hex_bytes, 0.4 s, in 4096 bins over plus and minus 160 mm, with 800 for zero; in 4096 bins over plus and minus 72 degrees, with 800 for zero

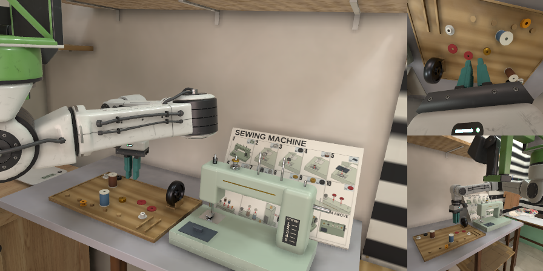R -206 424 983, 0 100 0, -99 0 15, 14. Base. Camera 540, 2 27 96, 100 -6 0

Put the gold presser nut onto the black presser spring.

70F8789128008039159F5800800800
